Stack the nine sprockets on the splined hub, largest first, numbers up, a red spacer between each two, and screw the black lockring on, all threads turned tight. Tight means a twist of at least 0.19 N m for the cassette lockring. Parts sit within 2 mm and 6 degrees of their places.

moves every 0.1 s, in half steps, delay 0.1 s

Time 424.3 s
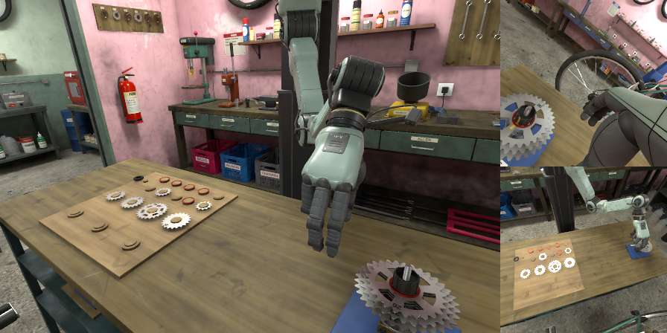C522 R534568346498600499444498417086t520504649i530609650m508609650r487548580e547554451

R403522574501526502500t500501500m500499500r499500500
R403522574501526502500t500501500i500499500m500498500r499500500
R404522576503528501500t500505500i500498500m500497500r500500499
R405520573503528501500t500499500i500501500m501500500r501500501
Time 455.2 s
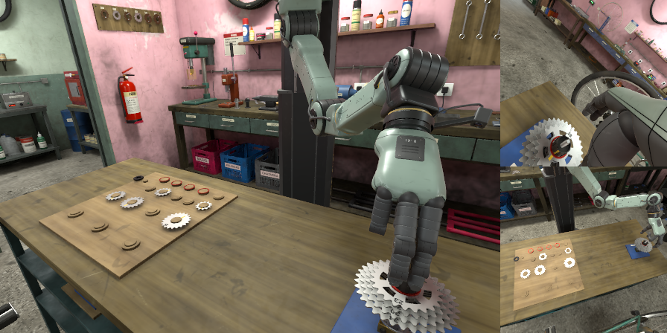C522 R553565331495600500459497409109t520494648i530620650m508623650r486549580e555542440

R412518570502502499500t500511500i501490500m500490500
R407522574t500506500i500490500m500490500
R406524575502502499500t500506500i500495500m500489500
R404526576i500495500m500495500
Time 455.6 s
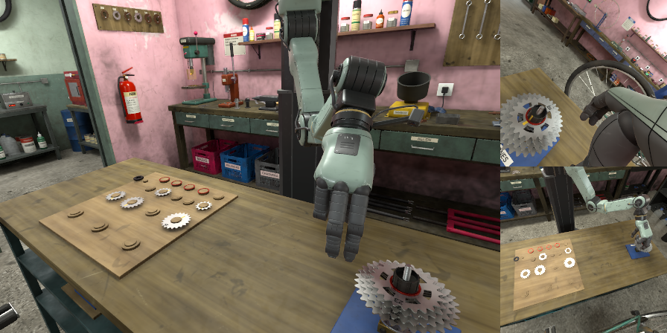C522 R535568346495600499458497409082t520507649i531606650m508610650r486549580e546553450

R406526575500502500500m500495500
R406526575500504500500t500503500m500499500r500500499
R406524575502504499500t500501500r500499500
R406526575m501499500r500499500
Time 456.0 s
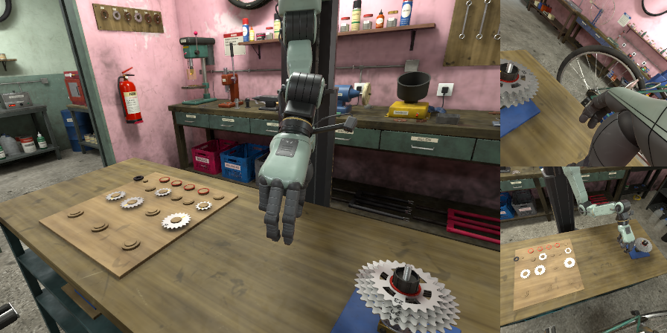C522 R514574362496600499456497410073t520510649i531601650m508603650r486549580e537563464

R407526574502502499500
R407524574m500499500
R407524574500502500500r500501500
R409526575
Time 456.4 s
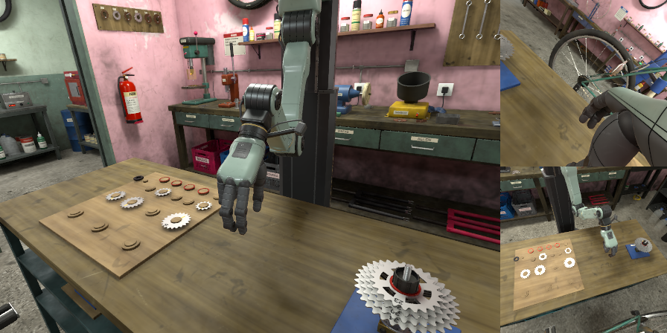C522 R496579377497600499455498411072t520511649i531601650m508602650r486548580e530569476

R409526575500502500500
R407524574
R406524575502504499500
R407524574
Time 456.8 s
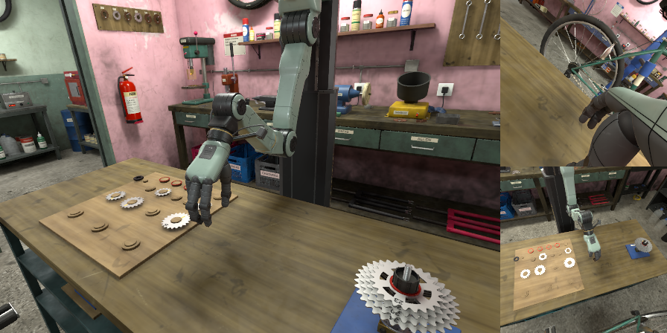C522 R473585396497600498454497411072t520511649i531601650m508602650r486549580e525572487

R407526574
R409526572500502500500
R416532568
R427538560500502500500
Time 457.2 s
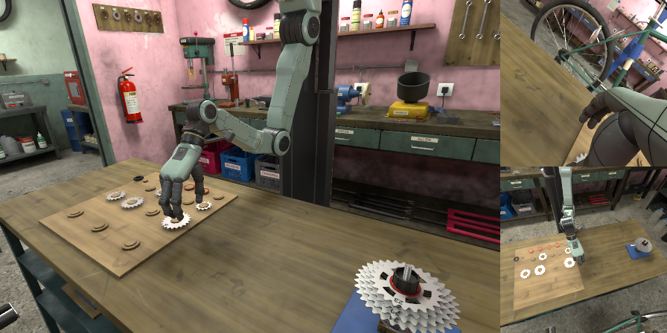C522 R455590410498600499453498412072t520511649i531601650m508602650r486549580e519572494

R453538537
R481534515501502502500
R498522504
hold
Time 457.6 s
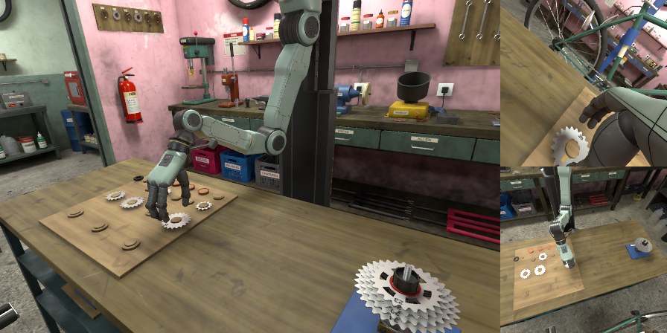C522 R441598421499600498452498412072t520511649i531601650m508602650r486549580e517573498

hold
hold
R499504498
R500510500
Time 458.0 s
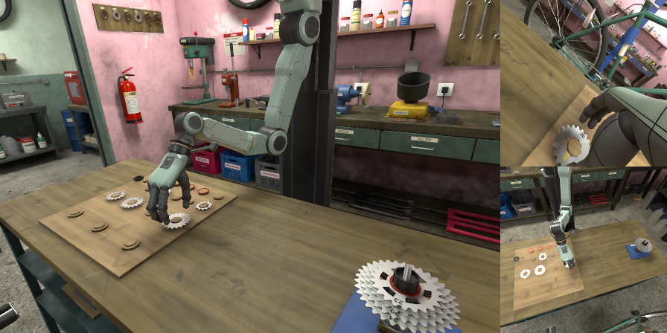C522 R441600421498600499451498413072t520511649i531601650m508602650r486549580e518573498

R500516500
R498520501
R498516501
R500512500
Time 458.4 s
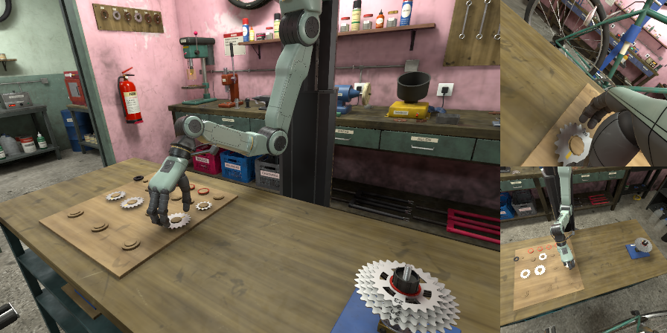C522 R441603421498600499451498413072t520511649i531601650m508602650r486549580e518573498

hold
hold
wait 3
Rt500504500i500497500m500497500
Rt500505500i500495500m500495500
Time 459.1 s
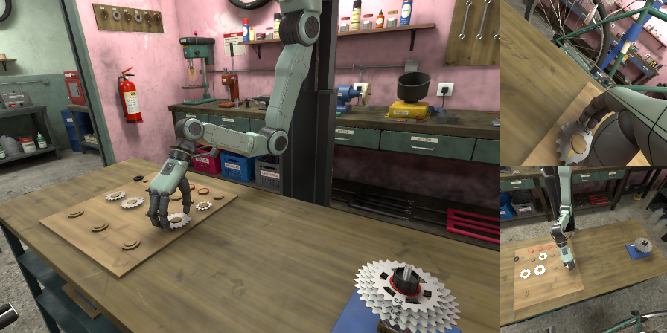C522 R441604421498600499451498413072t520511648i531601650m508602650r486549580e518573499

R500502500t500505500i500495500m500495500
Rt500505500i500495500m500495500
Rt500505500i500495500m501500500
hold
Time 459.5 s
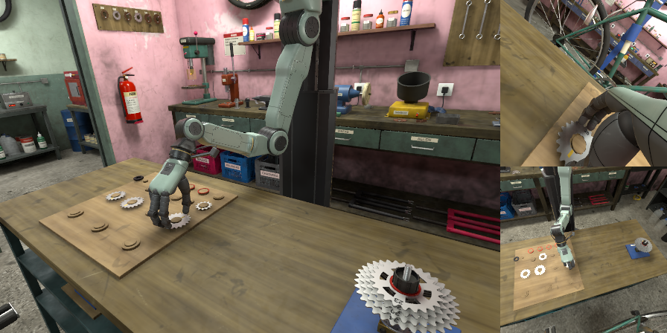C522 R441604421498600499451498413064t520514649i531596650m508598650r486549580e518573499

Rt500505500i500499500
Rt500501500m500499500
Rt500505500i499497500m499497500r500500499
Rt501509499i499494499m499495499r500500496
Rt501513499i499493499m499493499
Rr500500496
Rm500494499r500500497
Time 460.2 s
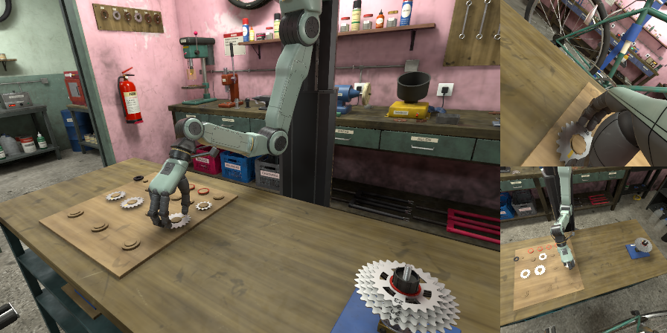C522 R441604421498600499451498413060t519517648i531595650m508598650r486549577e518573498

Rr500500497
Rr500501497
hold
Rr500501497
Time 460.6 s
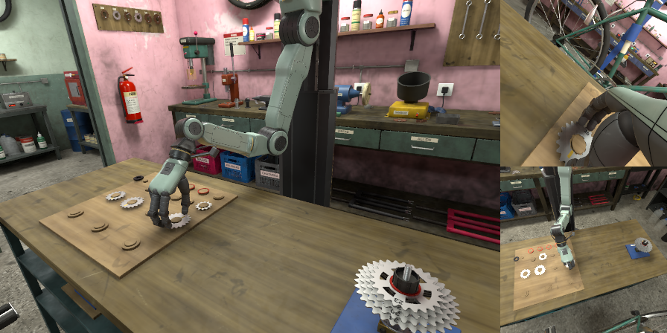C522 R441604421498600499451498413060t519517649i531595650m508598650r486549572e518573498

R501500502
R501494502r500501497
R502478499
R502460496
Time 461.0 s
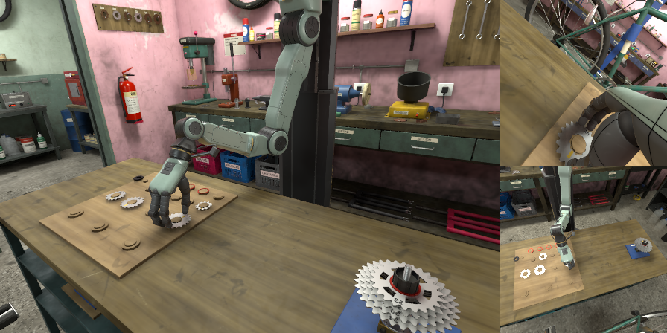C522 R441604421498600499451498413060t519517649i531594650m508598650r486550569e518573499

R519452485
R544452465t500510499i500495500m500493499r500501499
R565458446500498500500t499492501i501504501m500500501r500498508
R565470446
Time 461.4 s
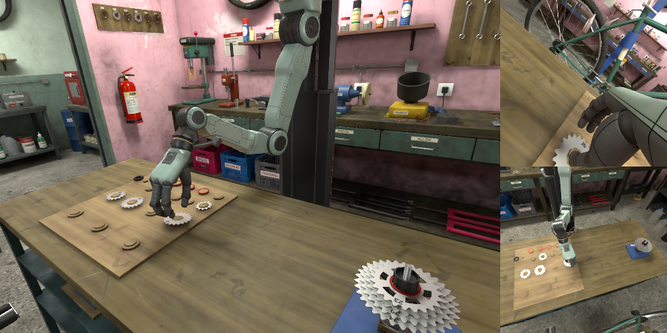C522 R444595419498600499451498413043t520528648i530588649m508592649r486551568e518573496

R537488472502498499500r500499507
Rr500499506
R497500502
R497500502500500500500t500499500i500501500m500501500
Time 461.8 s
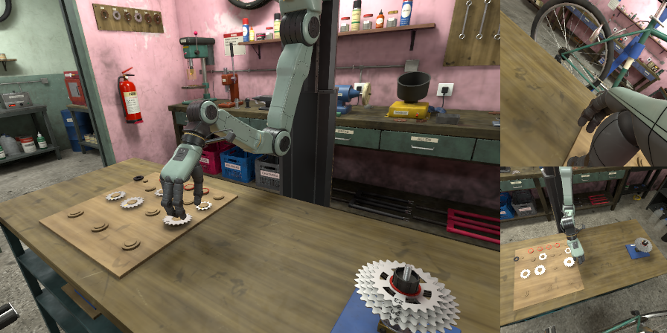C522 R455590410498600500452499412054t519520649i531592650m508592650r486549577e520572493

R489500512t500496500i500505500m500505500
R480500524501494502500t500492500i500508500m500508500
R476500529499476503500i500507500m500508500
R476502529499458503500
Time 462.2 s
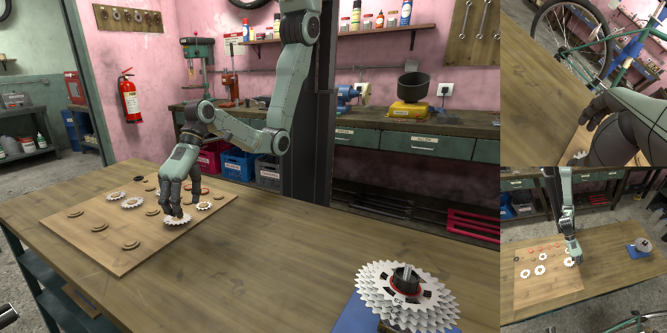C522 R452590413498600500454499411062t519516649i531597650m508597650r487548580e519572494

R478504525499450506500m500502500
R484504519499446506500
R487504516499446506500
R487504516498446504500
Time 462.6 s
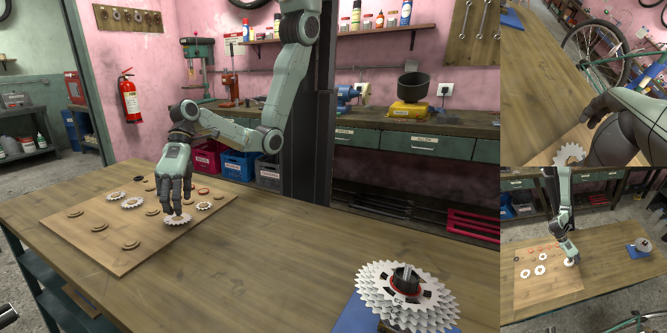C522 R447591418494600498489497401071t519512649i531601650m508602650r487548580e513571495

R487504516498446504500
R486506515496446505500
R486508515496446505500
R489512515495446503500
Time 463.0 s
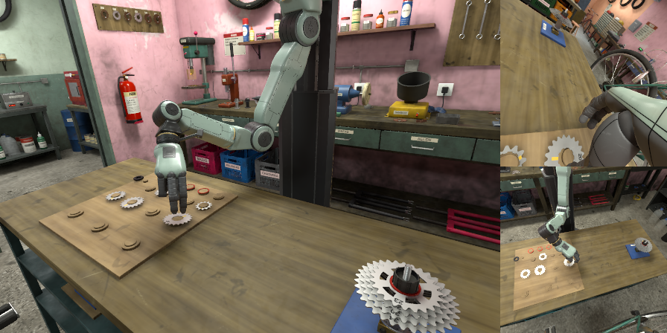C522 R444592422492599492531495405071t519511649i531601650m508602650r487548580e504567494

R489518512497450502500
R491522508497456502500
R496526505497468502500
R499526503498482501500
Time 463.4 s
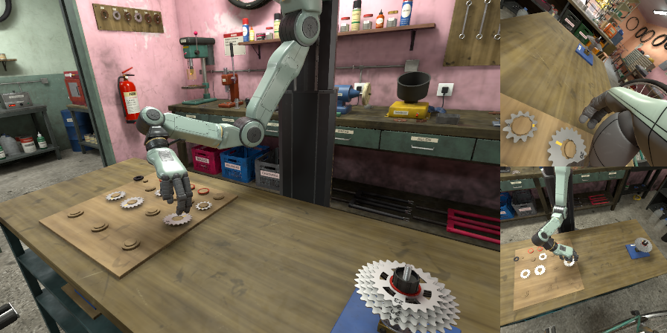C522 R442596424494599486564493424071t519511649i531601650m508602650r487548580e495561491

R498514501
hold
hold
hold
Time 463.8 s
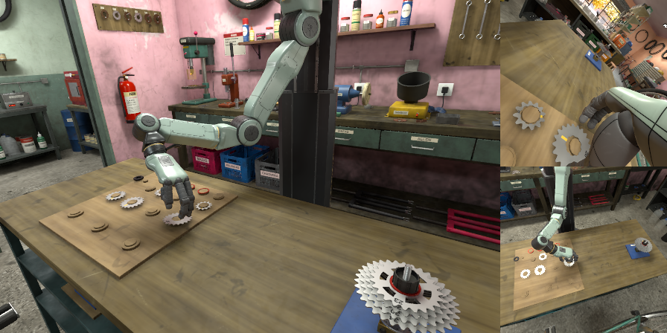C522 R442599424495599485570493429071t519511649i531601650m508602650r487548580e494560491

R501506497t500498500i500502500m500502500
R501510494502500499500t500496500i500504500m500503500
R501516494m500503500
R501520497
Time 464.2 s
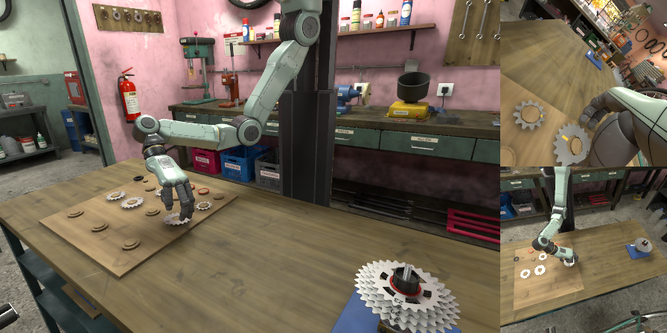C522 R442601424495599486570493429076t519509649i531604650m508604650r487548580e494560490

R502518499
R500512500
R500506500
hold
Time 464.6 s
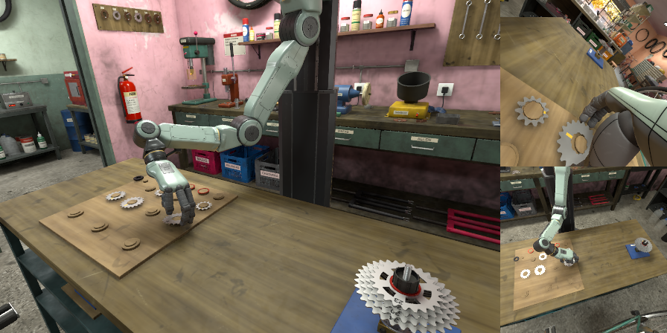C522 R442604423495599486570493429078t519508649i531605650m508605650r487548580e494560490

hold
hold
Rt500504500i500497500m500496500
Rt500507500i500494500m500493500
Rt500504500i500491500m500490500
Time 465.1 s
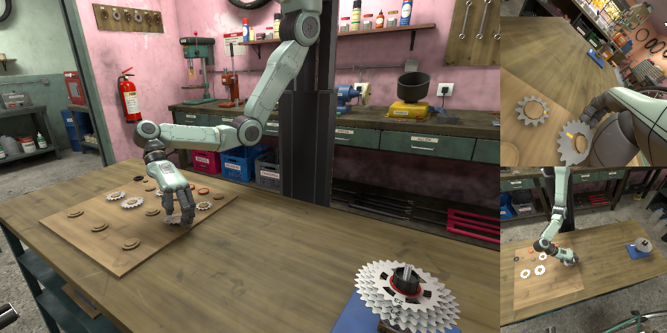C522 R442604423495599486570493429075t519509649i531603650m508603650r487548580e494560491

Rt501501500i499500500m500499500
Rt501507500i499498500m500498500r500501498
Rt501513499i499496499m500496499r500500496
Rt501514499i500493500m500494499
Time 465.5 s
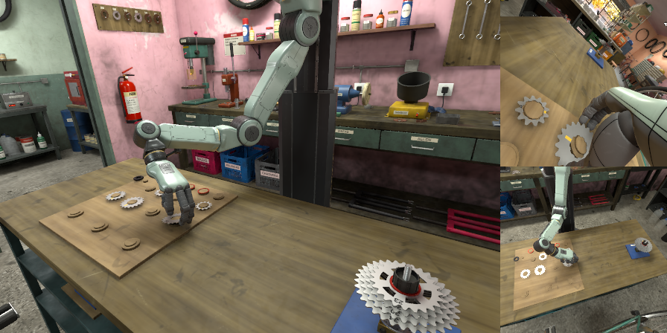C522 R442604423495599486570493429066t520513649i530599650m508599650r486548579e494560490

Rt501514499i500494500m500493499r500500496
Rr500500497
Rr500500497
Rt500515499r500501497
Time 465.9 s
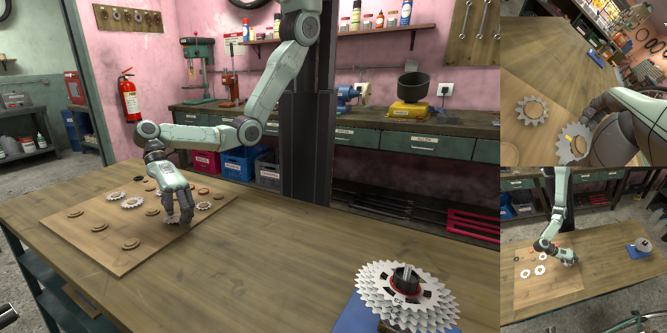C522 R442604423495599486570493429065t520513649i531597650m508598650r487548574e494560490

hold
R501498497503500501500r500501497
R501496494508500502500
R502494492511500502500t501514499r500501497
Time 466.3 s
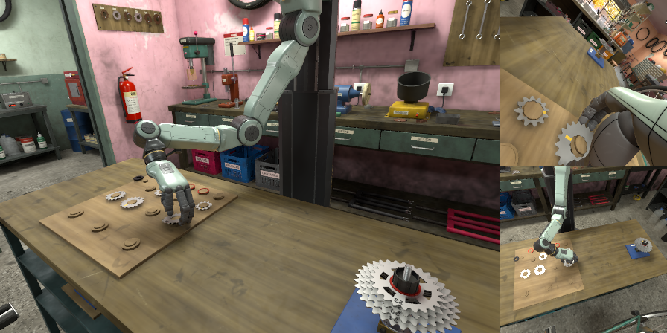C522 R442604423495599487570495429065t519514649i531597650m508598650r486549571e494560490

R502494492514500503500
R500494490515500504500
R502494489515500504500r500502499
R503496491515500504500
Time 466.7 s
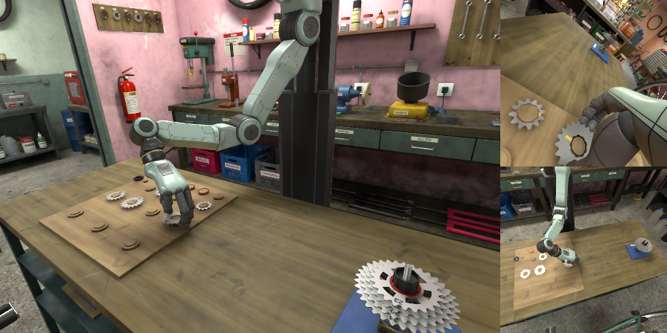C522 R442603421492600498570504429065t519514649i531597650m508598650r486550568e493558486

R502496492512500504500
R501496494508500502500
R501498497506500501500
hold
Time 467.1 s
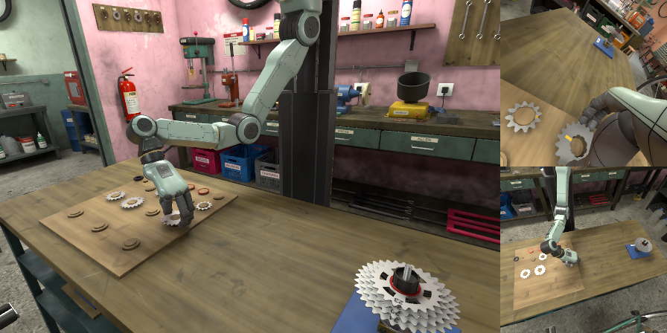C522 R442603420491599506570511430065t519514649i531597650m508598650r486552567e493556483

hold
R500490500
R502478499
R509466484
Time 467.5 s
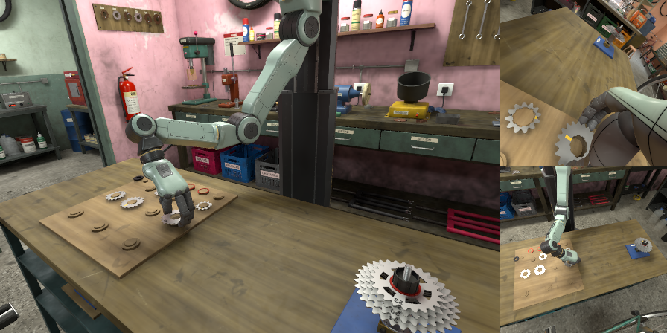C522 R442601420490599507570512430065t519514649i531597650m508598650r486552567e492556482

R521460466
R535462442
R547468424500498500500
R556474415
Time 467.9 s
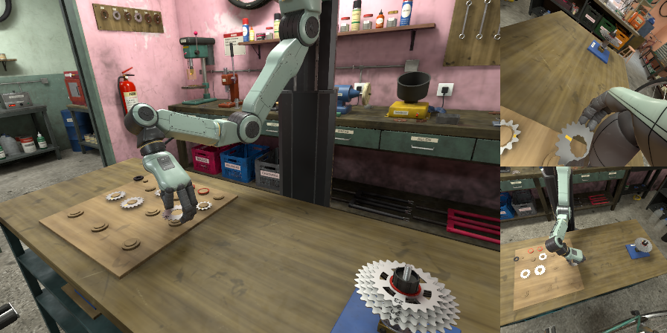C522 R448593411490599507570512430065t519514649i531597650m508598650r486552567e493554478

R560478415499498498500
R563478415499498498500
R565478419
R566476420500498500500
